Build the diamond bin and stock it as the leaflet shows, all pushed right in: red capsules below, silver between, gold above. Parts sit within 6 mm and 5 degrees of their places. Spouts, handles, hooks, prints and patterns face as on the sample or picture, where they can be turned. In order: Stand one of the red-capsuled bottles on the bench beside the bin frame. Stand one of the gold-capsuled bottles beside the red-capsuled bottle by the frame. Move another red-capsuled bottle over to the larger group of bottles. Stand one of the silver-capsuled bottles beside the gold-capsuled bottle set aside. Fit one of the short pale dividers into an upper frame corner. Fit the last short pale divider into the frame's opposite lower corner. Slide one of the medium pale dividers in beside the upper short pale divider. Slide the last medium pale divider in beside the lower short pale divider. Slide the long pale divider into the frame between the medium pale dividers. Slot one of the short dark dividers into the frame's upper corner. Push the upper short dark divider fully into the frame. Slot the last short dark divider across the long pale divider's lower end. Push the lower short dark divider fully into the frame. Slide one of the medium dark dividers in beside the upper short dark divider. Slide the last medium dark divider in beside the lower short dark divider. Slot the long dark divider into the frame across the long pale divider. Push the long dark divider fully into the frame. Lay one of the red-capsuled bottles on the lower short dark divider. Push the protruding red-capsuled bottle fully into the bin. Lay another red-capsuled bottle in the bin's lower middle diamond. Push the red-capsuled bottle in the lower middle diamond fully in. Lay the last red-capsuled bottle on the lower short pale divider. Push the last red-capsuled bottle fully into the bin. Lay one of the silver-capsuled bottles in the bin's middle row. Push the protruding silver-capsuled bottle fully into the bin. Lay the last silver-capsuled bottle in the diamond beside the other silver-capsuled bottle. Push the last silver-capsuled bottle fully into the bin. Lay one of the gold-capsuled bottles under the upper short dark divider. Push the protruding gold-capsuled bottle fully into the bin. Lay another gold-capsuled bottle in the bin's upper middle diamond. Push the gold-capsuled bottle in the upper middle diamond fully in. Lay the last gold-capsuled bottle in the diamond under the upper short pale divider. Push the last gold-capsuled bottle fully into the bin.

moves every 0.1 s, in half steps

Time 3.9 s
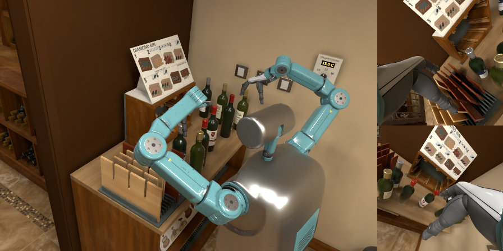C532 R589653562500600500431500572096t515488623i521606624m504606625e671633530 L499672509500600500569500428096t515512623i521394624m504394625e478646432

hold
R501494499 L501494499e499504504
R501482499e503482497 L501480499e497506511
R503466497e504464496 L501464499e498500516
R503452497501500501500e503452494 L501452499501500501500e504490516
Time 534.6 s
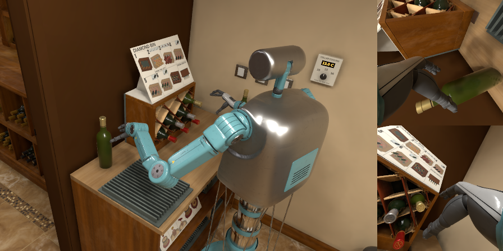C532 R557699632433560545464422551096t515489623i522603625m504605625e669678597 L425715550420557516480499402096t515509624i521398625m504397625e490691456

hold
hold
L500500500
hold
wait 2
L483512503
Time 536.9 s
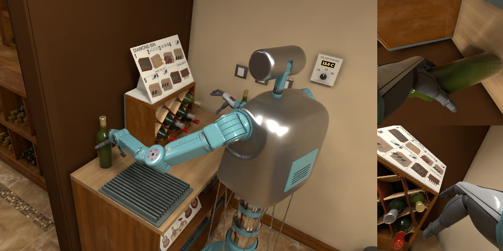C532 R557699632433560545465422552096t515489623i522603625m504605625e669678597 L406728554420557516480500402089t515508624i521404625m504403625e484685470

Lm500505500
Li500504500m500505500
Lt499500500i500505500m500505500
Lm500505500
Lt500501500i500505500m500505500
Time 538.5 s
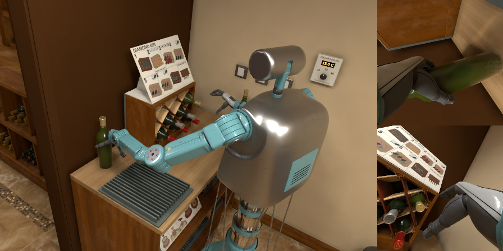C532 R557699632433560545465422552096t515489623i522603625m504605625e669678597 L406728554420557516480500402061t516493627i520414625m504419625e484685470

Lt500466496i500532494
hold
L501500501
hold
hold
L499480501
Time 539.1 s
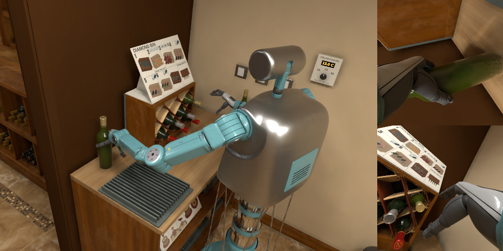C532 R557699632433560545465422552096t515489623i522603625m504605625e669678597 L406728554420557517480500402059t515492626i521415626m504420625e484685470

L501460501499502501500
L511436503496504507500
L531428503491508511500
L557438504484512515500
L571458507480516520500
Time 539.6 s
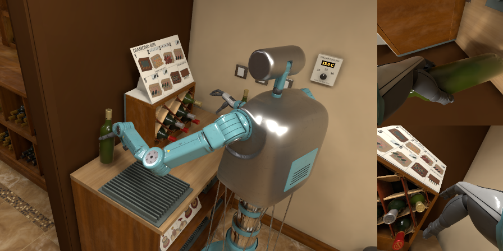C532 R557699632433560545464422552096t515489623i522603625m504605625e670678597 L412717554417553517474491404058t517492626i522415626m505420626e484684464

L578474508477518522500
L578480508476520524500
L579480509474520522500
L579480509476520524500t497468497m500517495
L579482509476518524500
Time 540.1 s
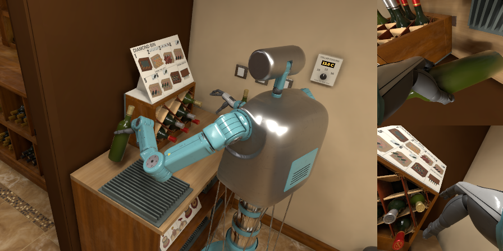C532 R556699632433560545464422552096t515489623i522603625m504605625e670678597 L432712557410538522463464414058t518491626i522415626m505420626e485685458

L578482508476518524500
L579482509476518524500t495468496e507510507
L579484509476518524500e507512513
L581486508474518525500e505508517
L578486508476518527500e504506521
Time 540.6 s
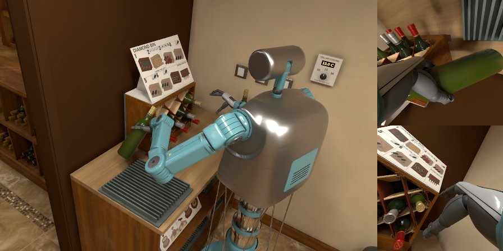C532 R556699632433560545464422552096t515489623i522603625m504605625e669678597 L453708560408523531461438432058t518490626i522415625m504420626e487688460

L578486508476516527500
L578488508476516527500
L578486511476518527500t493470497
L576486509474518525500
L576486509474516525500
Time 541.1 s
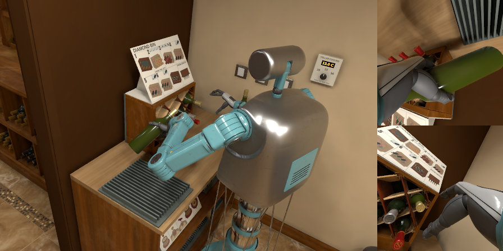C532 R557699632433560545464422552096t515489623i522603625m504605625e669678597 L474705563410510542469417453058t518490626i521414625m504420626e489691468

L578488508476516527500
L576486509474516528500
L575486508474518528500t493470496
L573488512476520527500
L571490515476520524500
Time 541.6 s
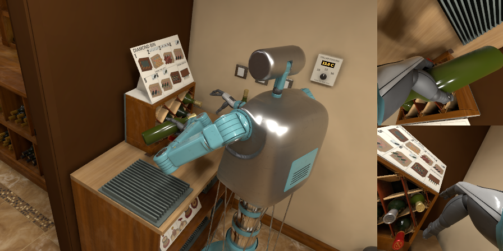C532 R557699632433560545464422552096t515489623i522603625m504605625e669678597 L495703566417499556485404476057t517489626i521414625m504420626e493693480

L569492519476520524500
L566492522476522524500
L565494526476524521500
L560496530474526519500
L558498533476528518500
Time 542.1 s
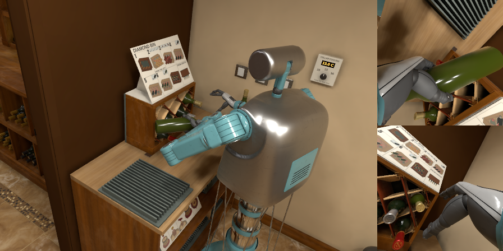C532 R557699632433560545464422552096t515489623i522603625m504605625e669678597 L513702573431499573500400499057t515489626i521414625m504419626e499693494

L553498537476528515500
L550500540476530512500t494471496
L546500542476530512500
L543502544476532512500
L540502547477532511500
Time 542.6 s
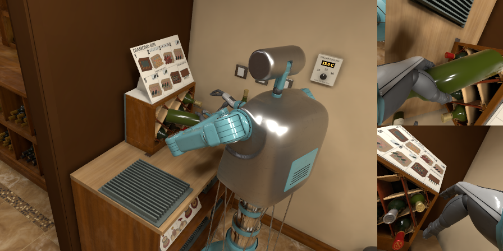C532 R557699632433560545465422552096t515489623i522603625m504605625e669678597 L527704585454510588513403518057t513489626i521413625m503419626e503688505

L542502549479532510500
L542502549479532510500
L538502547479530510500
L532500547480528511500t499471497m502519494
L509498544486522508500
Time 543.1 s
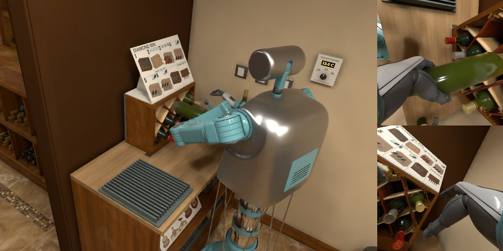C532 R557699632433560545465422552096t515489623i522603625m504605625e669678597 L538706599479526594526409531057t512489626i521414625m503419626e507682515

L488498537491514506500
L483496520
hold
Lt501471497
L501494496501500504500
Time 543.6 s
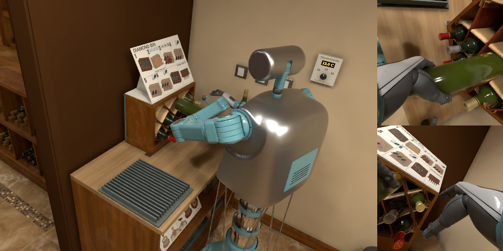C532 R557699632433560545464422552096t515489623i522603625m504605625e669678597 L536707604485530594529410533058t512489626i521414625m504419626e507679517

hold
hold
L501496499501500507500t501471497
hold
L500494500499500501500
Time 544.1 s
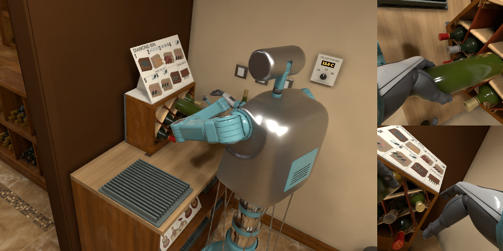C532 R557699632433560545464422552096t515489623i522603625m504605625e670678597 L536707604484529594531411533058t513489626i521414625m504419625e507679517

L497496500494502494500
L497498500493504490500
L497498500493504490500
L497496500494502494500t501470497i499533494
hold
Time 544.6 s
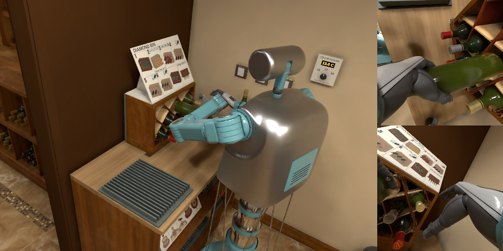C532 R557699632433560545464422552096t515489623i522603625m504605625e670678597 L536707605490537593523410538058t514489626i521414625m504419625e506678517

L501494499500500503500
hold
hold
hold
hold
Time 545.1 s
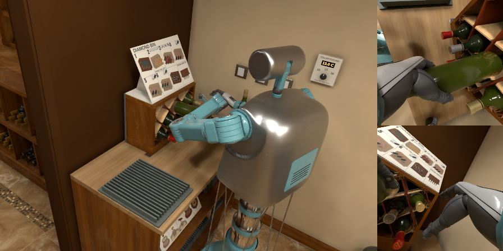C532 R557699632433560545464422552096t515489623i522603625m504605625e670678597 L536707605490537592522410538058t516489626i520413625m504419625e506678517

hold
L503494497t498471496
hold
hold
L500494497
hold
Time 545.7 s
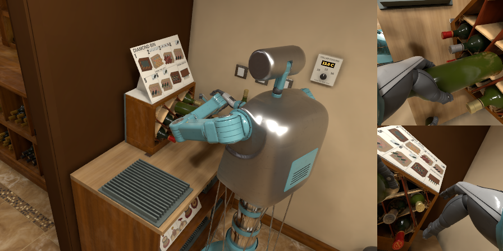C532 R557699632433560545464422552096t515489623i522603625m504605625e670678597 L536707605490537592522410538057t516489626i520414625m504419625e506678517

hold
L497496500501502504500
L493496504501504504500t497471497
L490496504501504504500
L490496504503504506500
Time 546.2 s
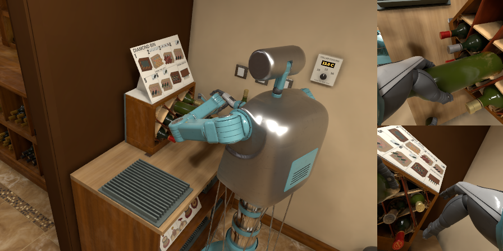C532 R557699632433560545464422552096t515489623i522603625m504605625e670678597 L534707606492537593524410538058t515489626i520414625m504419625e505678517

L491496506
L491494506
L493494504
L491494503
L490494504e501504499
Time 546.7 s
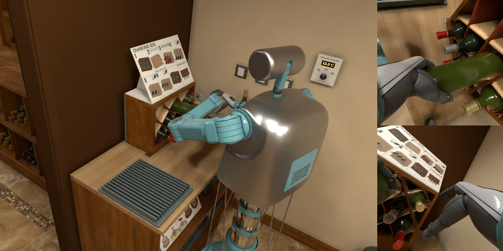C532 R557699632433560545464422552096t515489623i522603625m504605625e670678597 L532708608492536593525410537058t515489626i520414625m504419625e504677516

L490494504e501504499
L496496501
R501498499
Lt497471496
hold
L499494499
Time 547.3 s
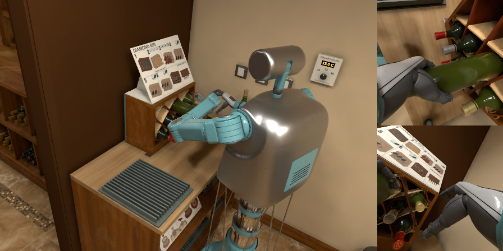C532 R557699632433560545464422552096t515489623i522603625m504605625e670678597 L531708608492536593525410537058t515489626i520414625m504419625e504678516

L489494506
L473496515
L462496524
L459494526
L459494526e493478507
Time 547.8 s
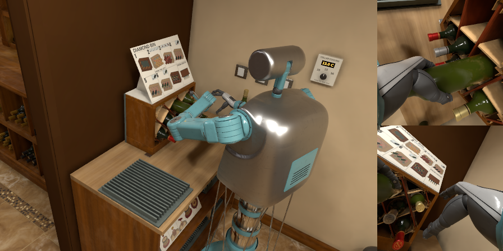C532 R557699632433560545464422552096t515489623i522603625m504605625e670678597 L523708613492536593525410537057t514489626i520414625m504419625e503676517

L460496525e489470508
L457494525e490472510
L457496525
L459494526
L460494525e503480514
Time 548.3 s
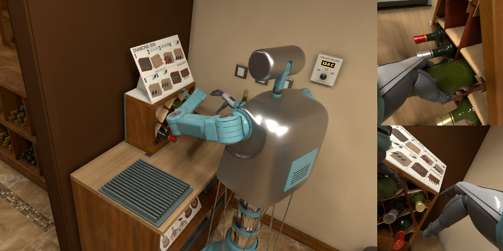C532 R557699632433560545464422552096t515489623i522603625m504605625e670678597 L511708621492536593525410537057t514489626i520414625m504419625e502670519

L462494524e500472514
L466494519e501476516
L479492512e503486511
hold
hold
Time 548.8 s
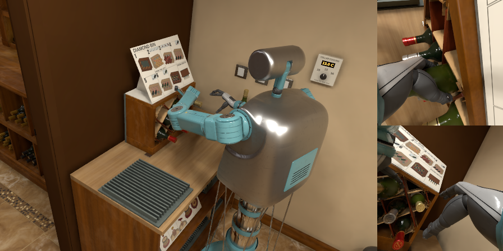C532 R557699632433560544464422552096t515489623i522603625m504605625e670678597 L504708626492536593525410537057t514489626i520414625m504419625e503666522

hold
L499500499500498500500t498475498i500529496m501516496
Lt499490500i500512500m501507499
L501496499t500501500i500499500m500499500
Lt500501500
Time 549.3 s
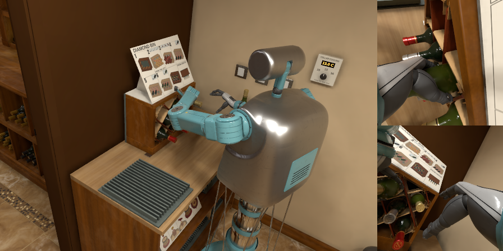C532 R557699632433560545464422552096t515489623i522603625m504605625e670678597 L504709626492536593523410537060t515490626i520411625m503417626e503666522

Lt500502500i499500500m500499500
Lt500503500i500501500
Lt500505500i500499500m501498499
Lt500514499i501493500m501486499
Lt500517498i501488499m502477498
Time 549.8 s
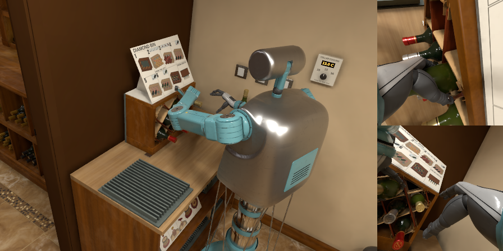C532 R557699632433560545465422552096t515489623i522603625m504605625e670678597 L504708626492536593524410536073t515496626i520404625m503410625e503666522

Lt501515498i501489499m501479499
Lm500492500
Li500499500m500501500
Lt500501500i500502501m500504501
hold
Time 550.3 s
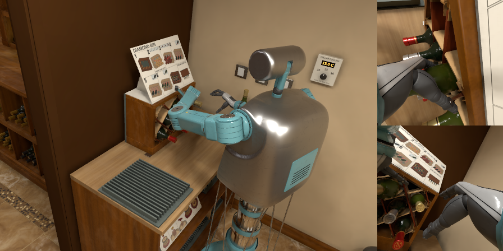C532 R557699632433560545465422552096t515489623i522603625m504605625e670678597 L504708626492536593524410537096t515511623i521394624m504394625e503666522

hold
hold
L499498499i500502501
L499498496
L497500494i500502501
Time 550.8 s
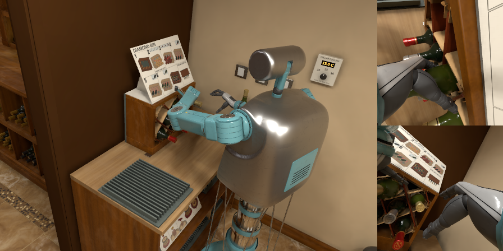C532 R557699632433560545465422552096t515489623i522603625m504605625e670678597 L504708625492536593524410537096t515511624i521395625m504395626e502666521

L497500494
L497500494
L497500497i500499500
L499500496
L510496482
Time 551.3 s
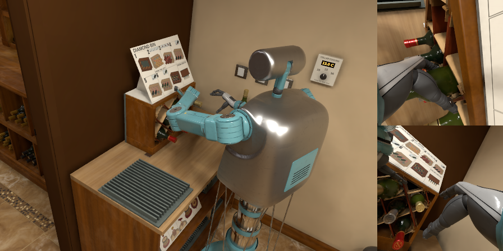C532 R557699632433560545465422552096t515489623i522603625m504605625e670678597 L504708623492536593524410537096t515511623i521396625m504395626e501666520

L524492465
L540488447
L550486434503498500500
L557484433513492499500
L562484440521484496500
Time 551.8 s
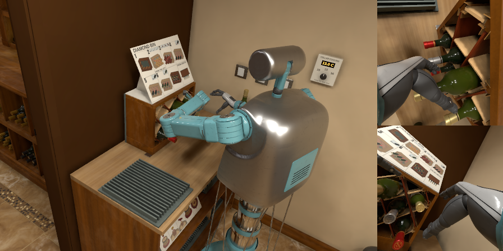C532 R557699632433560544465422552096t515489623i522603625m504605625e670678597 L516704608488530595523408532096t515511623i521396625m504395626e494670512

L561484448526478495500
L560484455528476495500
L560484458531478495500
L558484460531478495500
L551486467530476496500
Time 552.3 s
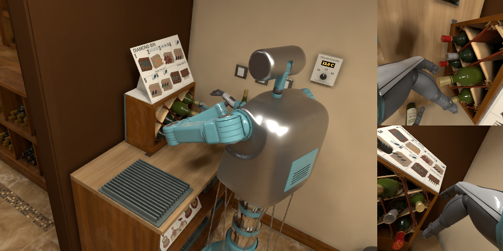C532 R557699632433560545465422552096t515489623i522603625m504605625e670678597 L531699596468505595513401510096t515511623i521396625m504395626e499679510

L544488476528476495500
L534490486527478496500
L527492496527480496500
L521496502524482496500
L518494504524482496500
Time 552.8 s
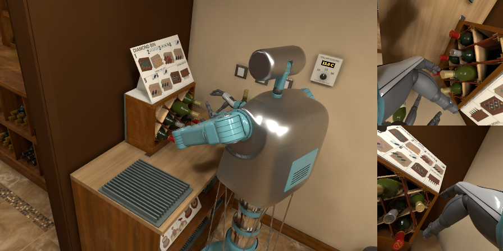C532 R557699632433560545465422552096t515489623i522603625m504605625e670678597 L539695594450484585510401487096t515511623i521396625m504395626e509686513

L517496506521484496500
L513496504517486497500
L507498502510492499500
hold
hold
hold
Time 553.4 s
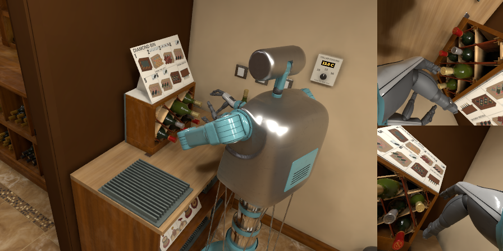C532 R557699632433560545465422552096t515489623i522603625m504605625e670678597 L541694594443476579510403478096t515511623i521396625m504395626e515688515

hold
hold
hold
L499502501
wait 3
L487500510
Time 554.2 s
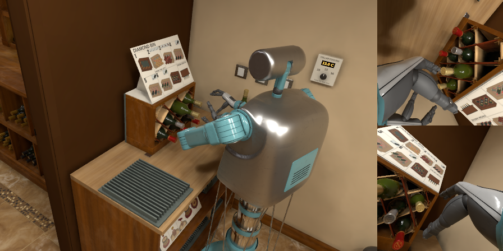C532 R557699632433560545465422552096t515489623i522603625m504605625e670678597 L540695594443476579510403478096t515511623i521396625m504395626e515688515

L476500518
L466500525
L459500529
L453498529
L447500532
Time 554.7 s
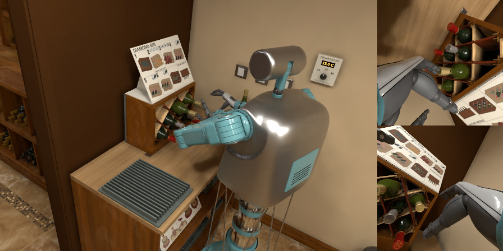C532 R557699632433560545465422552096t515489623i522603625m504605625e670678597 L531695601443477579509403478096t515511623i520395624m504395626e511686514

L450500532
L459500526i502501501
L467498521
L476500515
L483500511i503501501
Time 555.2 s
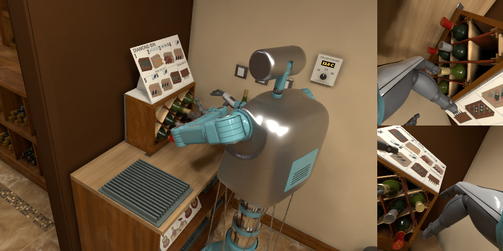C532 R557699632433560545465422552096t515489623i522603625m504605625e670678597 L524695606443478579508403478096t515511623i520396625m504395626e507684514

L490498504
L504498496i503500500
L516500487
L526500483
L526500483i499500500
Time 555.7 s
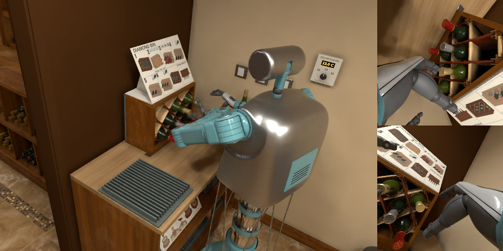C532 R557699632433560545465422552096t515489623i522603625m504605625e669678597 L527695603443477579509403478096t515511623i523396625m504395626e508684514

L519500490i498499500
L506500497
hold
hold
hold
L509500494
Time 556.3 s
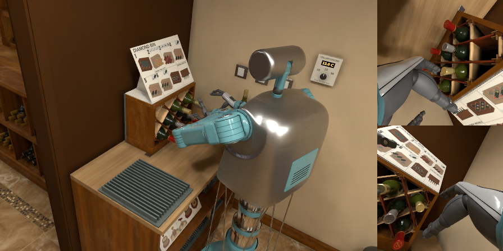C532 R557699632433560545465422552096t515489623i522603625m504605625e670678597 L528695603443476579510403478096t515511623i521396625m504395626e509685514

L517500489
L520500486
L519500487
hold
L503500497
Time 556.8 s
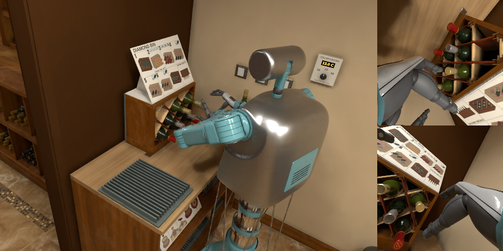C532 R557699632433560545465422552096t515489623i522603625m504605625e670678597 L532695600443476579510403478096t515511623i521396625m504395626e511686514

L500500500
hold
R501500499
R511502489
R519502479
R520496478499502501500
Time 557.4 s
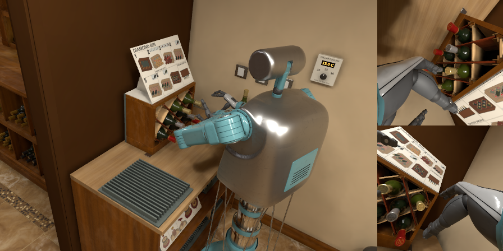C532 R559699629433560545465422552096t515489623i522603625m504605625e672677596 L533695600443476579510403478096t515511623i521396625m504395626e511686514

R516490482499504504500e513492499
R509492489
hold
R500500500
hold
B500501501
B498507510
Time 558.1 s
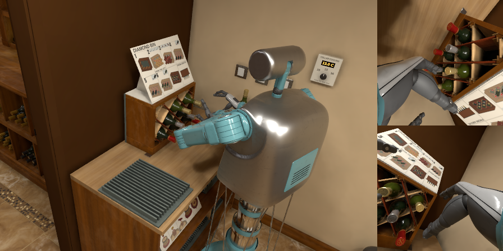C532 R561698627433559545467422553096t515489623i522603625m504605625e673676596 L532695600443476579510403478096t515511623i521396625m504395626e511686514

B495517527
B493527544
B490535555
B489538559
B490535556
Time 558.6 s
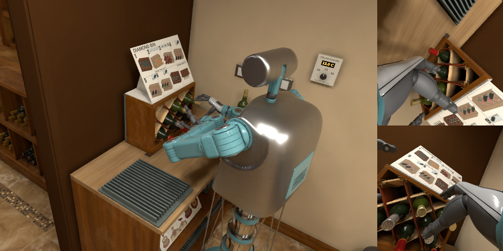C532 R530698606426559533458422546096t515489623i522603625m504605625e646676594 L506695574431476568513403480096t515511623i521396625m504395626e500686486

B492528546
B495519531
B498508514
B500507511
B500517525
